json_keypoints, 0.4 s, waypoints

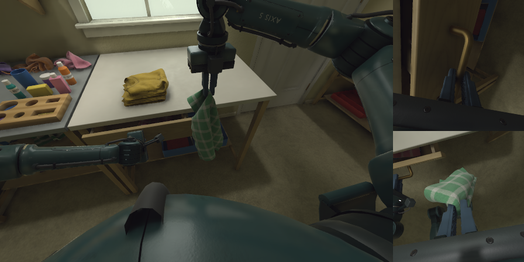R 472 -146 968, 0 0 -100, 0 -100 0, 9. L 530 107 716, 71 -1 -71, -71 0 -71, 12. Base. Head -14 48. Camera 107 -19 1225, 64 -16 -75, -24 -97 0
{"right": {"points": [472.3, -145.7, 1088.4, 472.1, -131.4, 968.3, 472.1, -160.6, 968.4]}, "left": {"points": [444.8, 108.4, 801.4, 518.4, 106.9, 705.2, 540.8, 106.7, 727.6]}, "base": [0.0, 0.0, 0.000], "head": [-0.241, 0.846]}

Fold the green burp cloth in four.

{"right": {"points": [471.2, -145.5, 1088.9, 471.3, -132.8, 968.9, 471.2, -159.0, 969.0]}, "left": {"points": [392.1, 109.1, 803.9, 469.1, 107.5, 711.3, 483.7, 107.2, 725.7]}, "base": [0.2, -0.1, 0.000]}
